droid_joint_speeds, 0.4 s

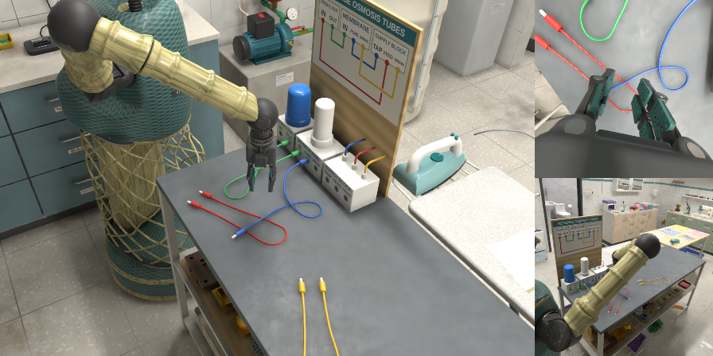R joints 142 29 29 110 -49 -55 101, 695 -199 127, -1 1 -100, 85 53 0, 40. Torso joints 575. Camera 1343 -1105 1122, -43 62 -66, 82 57 1

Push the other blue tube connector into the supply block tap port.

[0.07, -0.05, -0.38, -0.01, 0.14, 0.21, 0.98, 0.64, 0.000]
